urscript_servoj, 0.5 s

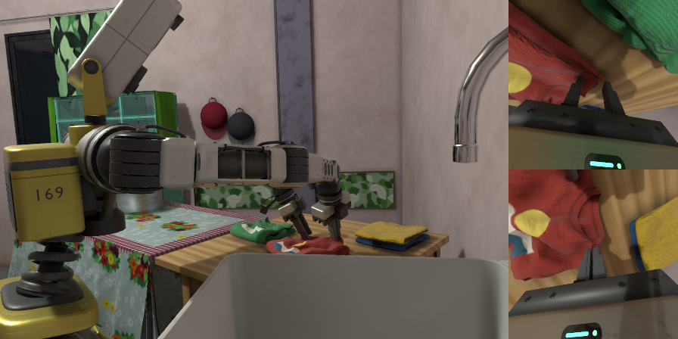R joints 83 6 -97 40 -90 57 -58, 661 -47 61, 34 20 -92, 94 1 35, 2. L joints 71 5 -59 23 71 -60 -44, 684 105 26, 33 -31 -89, 80 60 8, 36. Torso joints 307. Base. Camera -169 -877 400, 56 82 -12, 82 -56 -5
servoj([1.4533, 0.1025, -1.6949, 0.6970, -1.5699, 0.9914, -1.0081]) # right
rq_move(249) # right
servoj([1.2477, 0.0788, -1.0354, 0.3985, 1.2372, -1.0490, -0.7593]) # left
rq_move(172) # left
set_torso([0.307])
set_base([0.000, 0.000, 0.0000])

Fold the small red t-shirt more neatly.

servoj([1.4532, 0.1016, -1.6948, 0.6956, -1.5697, 0.9918, -1.0093]) # right
rq_move(255) # right
servoj([1.2281, 0.1014, -1.0398, 0.4600, 1.2283, -1.0532, -0.7273]) # left
rq_move(197) # left
set_base([0.000, 0.000, 0.0001])
